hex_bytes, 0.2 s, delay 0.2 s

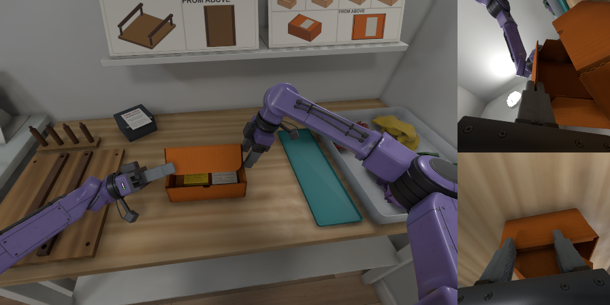R 55 490 464, -35 94 -3, 9 0 -100, 58. L -152 434 367, 95 -19 25, -7 65 76, 2. Base. Head -7 46. Camera 1398, 0 71 70, 100 0 0

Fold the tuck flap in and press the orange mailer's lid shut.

80080080080080080061C7E77A980D7AE81B6C498B800800800800800
